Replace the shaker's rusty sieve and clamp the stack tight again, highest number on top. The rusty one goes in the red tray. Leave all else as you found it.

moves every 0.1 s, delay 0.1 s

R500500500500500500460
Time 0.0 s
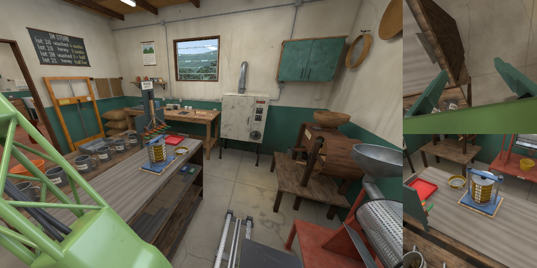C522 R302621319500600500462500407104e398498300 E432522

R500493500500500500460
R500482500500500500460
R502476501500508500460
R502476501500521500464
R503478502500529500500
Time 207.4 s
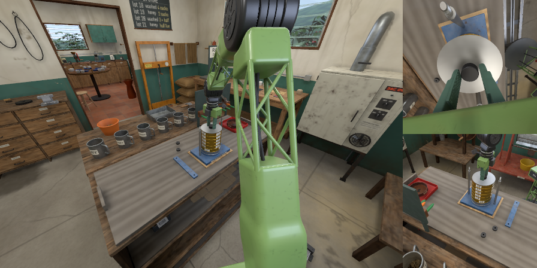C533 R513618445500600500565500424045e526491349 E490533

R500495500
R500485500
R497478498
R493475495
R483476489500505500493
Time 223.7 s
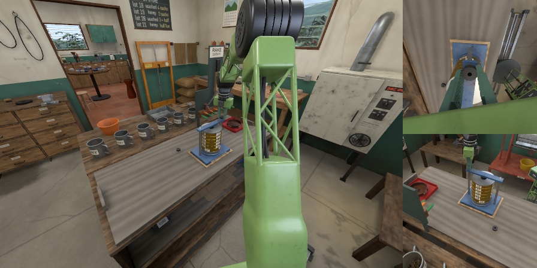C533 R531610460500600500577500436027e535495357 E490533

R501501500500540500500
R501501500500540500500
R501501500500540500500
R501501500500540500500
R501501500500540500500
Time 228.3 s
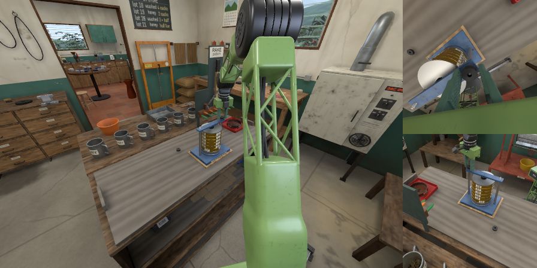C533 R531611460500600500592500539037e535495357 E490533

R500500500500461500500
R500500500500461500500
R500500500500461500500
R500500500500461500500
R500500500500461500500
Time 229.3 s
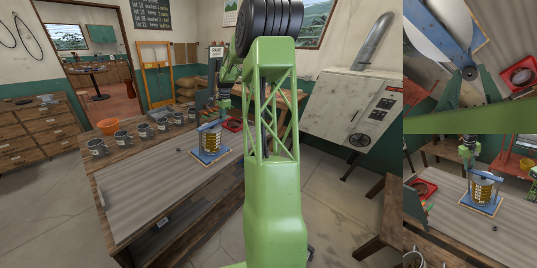C533 R531611460500600500467500594037e535495357 E490533

R500500500500461500500
R500499500500461500500
R500500500499461500500
R500500500499462500500
R500500500500462500500
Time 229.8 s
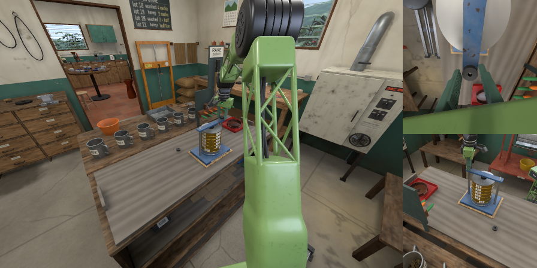C533 R531611460500600500408500539037e535496357 E490533

R500499499501461500500
R500500500500461500500
R500500500500461500500
R500500500500461500500
R500499499500461500500
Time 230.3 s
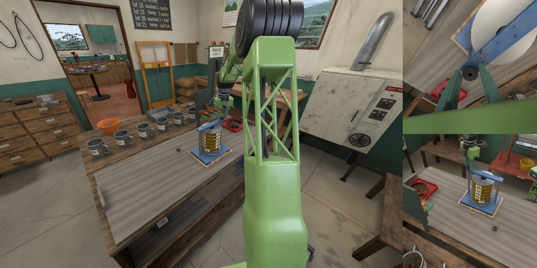C533 R531611460500600500404500473037e535495357 E490533

R500501501500461500500
R500501500500461500500
R500500500500461500500
R500499500500461500500
R500500500500461500500
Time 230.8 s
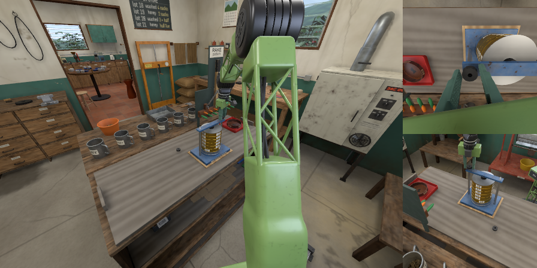C533 R531611460500600500456500410037e535495357 E490533

R500500500500461500500
R500500500500461500500
R500500500500461500500
R500500500500461500500
R500500500500461500500
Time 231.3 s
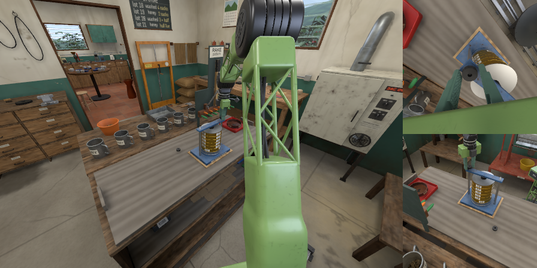C533 R531611460500600500522500402037e535495357 E490533

R500500500500461500500
R500499500500462500500
R500500500500465500500
R500500500500479500500
hold
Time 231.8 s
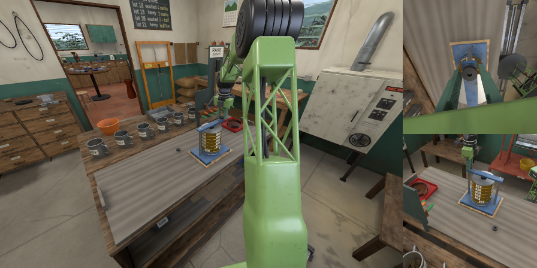C533 R531611460500600500581500442037e535495357 E490533

hold
R500500500500500500463
hold
hold
hold
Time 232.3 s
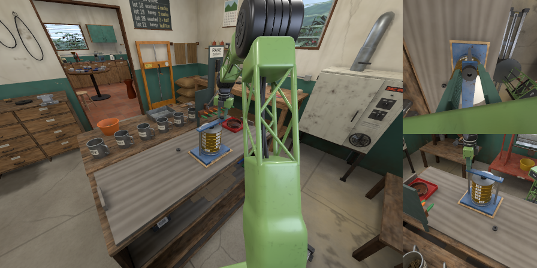C533 R531611460500600500585500447027e535495357 E490533

hold
hold
hold
R500500500500511500500
R500500500500527500500
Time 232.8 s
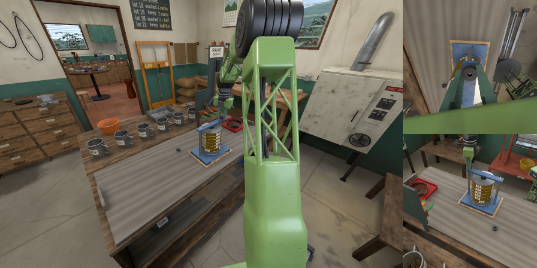C533 R531611460500600500583500445027e535495357 E490533

R500500500500536500500
R500500500500539500500
R500500500500539500500
R500500500500539500500
R500500500500539500500
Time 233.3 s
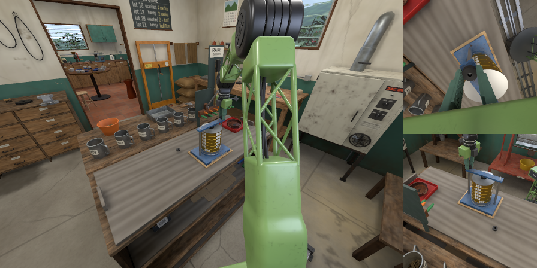C533 R531611460500600500528500404027e535495357 E490533

R500500500500539500500
R500500500500539500500
R500500500500539500500
R500500500500539500500
R500500500500539500500
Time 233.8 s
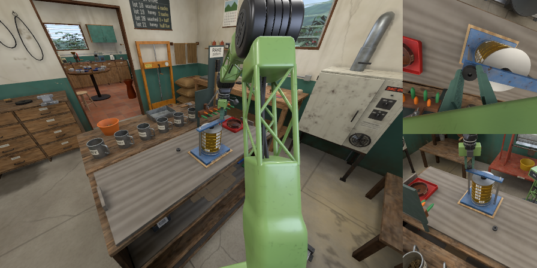C533 R531611460500600500455500411027e535495357 E490533

R500500500500539500500
R500500500500539500500
R500500500500539500500
R500500500500539500500
R500500500500539500500
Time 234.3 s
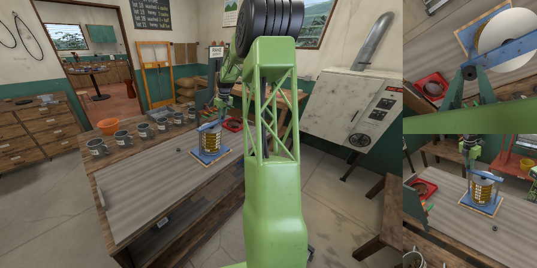C533 R531611460500600500406500466027e535495357 E490533

R500500500500539500500
R500500500499539500500
R500500500499539500500
R501500500500539500500
R501500500500539500500
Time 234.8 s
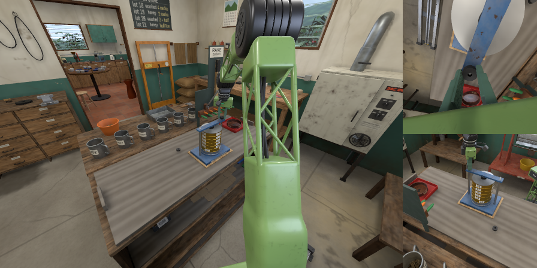C533 R531611460500600500408500540027e535495357 E490533

R500500500500539500500
R500500500500539500500
R500500500500539500500
R501500500500539500500
R501500500500539500500
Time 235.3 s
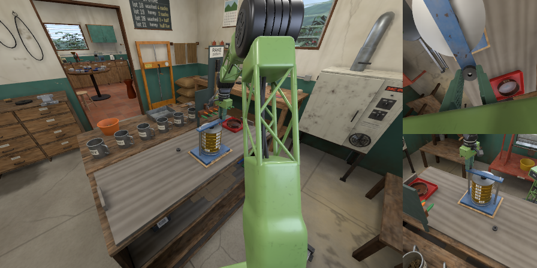C533 R531611460500600500454500589027e535495357 E490533

R501500500500539500500
R500500500500539500500
R500500500500539500500
R501500500500539500500
R501500500500539500500
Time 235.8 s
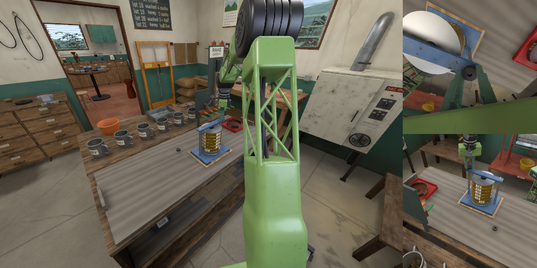C533 R531611460500600500534500594027e535495357 E490533

R501500500500539500500
R500500500500539500500
R500500500500539500500
R501500500500539500500
R501500500500534500500
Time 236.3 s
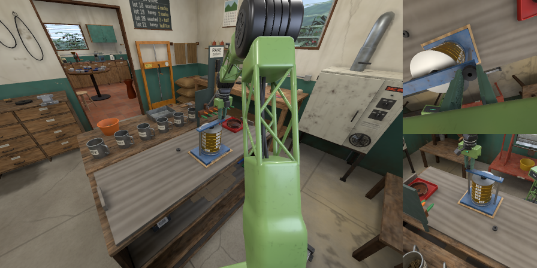C533 R531611460500600500586500552027e535495357 E490533

R500500500500519500500
hold
hold
R501500500500500500510
hold
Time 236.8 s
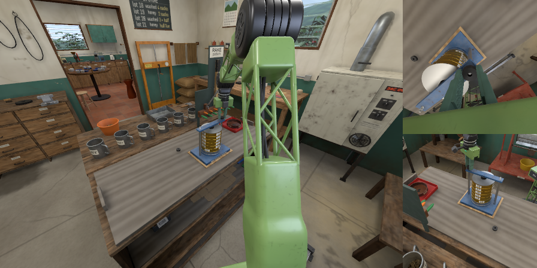C533 R531611460500600500598500522027e535495357 E490533

hold
hold
hold
R500500500500488500500
R499500500500472500500
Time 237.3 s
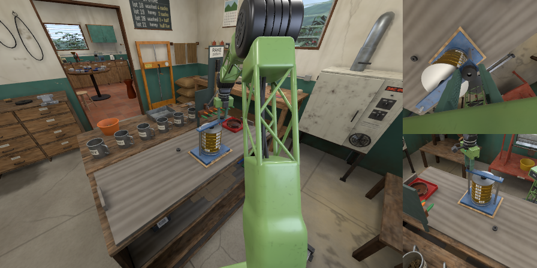C533 R531611460500600500598500522037e535495357 E490533

R499500500500463500500
R500500499500461500500
R501500499500461500500
R500500500500461500500
R500500501500461500500
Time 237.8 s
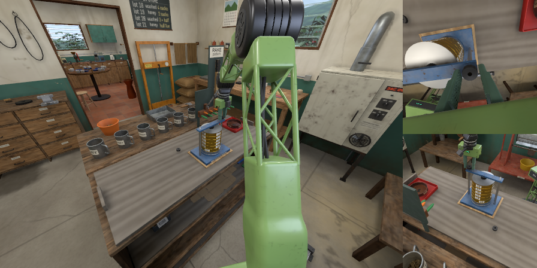C533 R531611460500600500557500582037e535495357 E490533

R500500500500461500500
R500500500500461500500
R500500500500461500500
R500500500500461500500
R500499500500461500500
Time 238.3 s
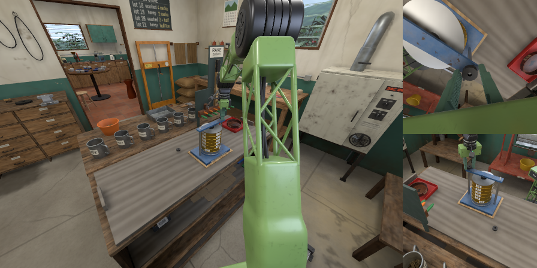C533 R531611460500600500486500599037e535495357 E490533

R500500500500461500500
R500500500499461500500
R500500500499462500500
R500500500500462500500
R500500500500461500500
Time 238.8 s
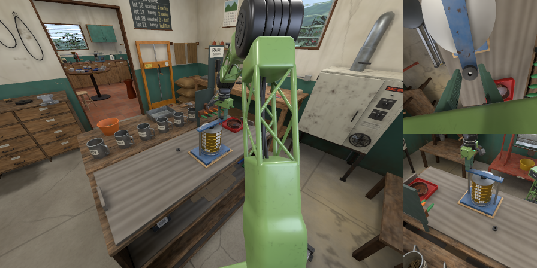C533 R531611460500600500422500563037e535495357 E490533

R500500500500461500500
R500501500500461500500
R500500500500461500500
R500500500500461500500
R500500500500461500500
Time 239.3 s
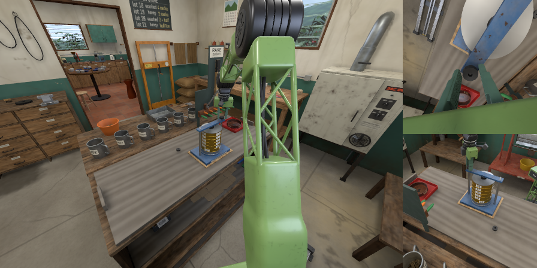C533 R531611460500600500400500499037e535495357 E490533

R500499500500461500500
R500500500500461500500
R500500500500461500500
R500500500500461500500
R500500500500461500500
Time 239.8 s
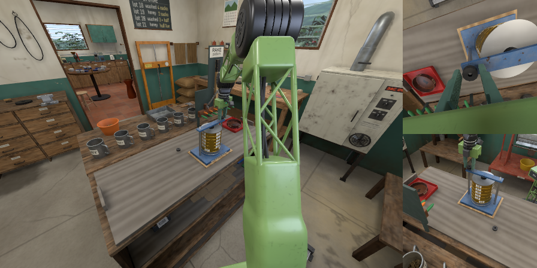C533 R531611460500600500433500426037e535495357 E490533

R500500500500461500500
R500500500500461500500
R500500500500461500500
R500500500500461500500
R500500500500462500500
